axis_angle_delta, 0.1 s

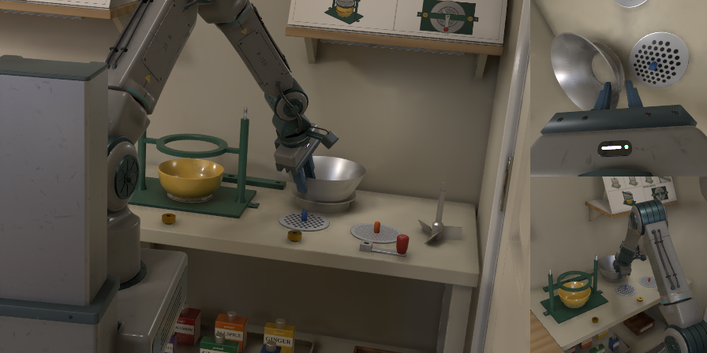R 613 -302 892, 42 -22 -88, -79 39 -48, 26. Camera -1149 -338 1468, 95 7 -31, 9 -99 6

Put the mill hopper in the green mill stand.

position: 0.0 0.0 0.0; gripper: 0.0
